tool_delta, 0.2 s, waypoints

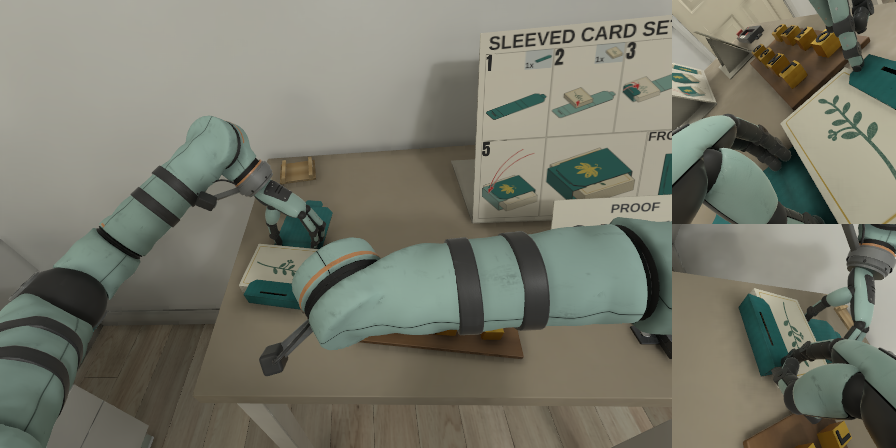R -64 408 234, 0 100 -1, -39 1 92, 0, tips 28 66 80, 24 90 103, 5 34 54. L -115 425 392, 0 99 -12, -98 2 19, 54, tips 13 -7 105, 18 -73 105, 3 -73 106. Base. Head 22 30. Camera 440, -7 70 71, 99 10 0

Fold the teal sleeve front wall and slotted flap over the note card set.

R499499506496500500500t500499501i499496501m500500500 L485499485500498501499t501500500i500500500m500500500 B500500500
